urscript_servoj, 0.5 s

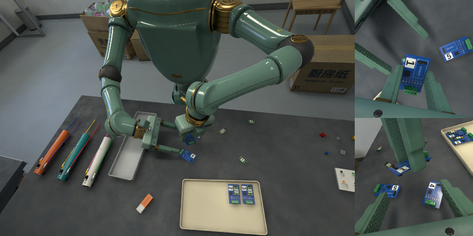R joints 76 -3 -59 52 -98 79 -90, 547 169 70, -23 85 -48, 97 26 -1, 82. L joints 106 52 -93 100 -105 89 -113, 539 214 100, 8 -29 -95, -72 65 -26, 34. Torso joints 249. Camera 820 384 664, -49 -34 -80, -36 92 -17
servoj([1.3182, -0.0574, -1.0254, 0.9154, -1.7108, 1.3855, -1.5680]) # right
rq_move(65) # right
servoj([1.8570, 0.9027, -1.6149, 1.7392, -1.8341, 1.5612, -1.9705]) # left
rq_move(177) # left
set_torso([0.249])

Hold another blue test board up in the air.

servoj([1.3181, -0.0572, -1.0254, 0.9162, -1.7110, 1.3852, -1.5673]) # right
servoj([1.7894, 0.8565, -1.5870, 1.7369, -1.7870, 1.4138, -2.4292]) # left
rq_move(254) # left
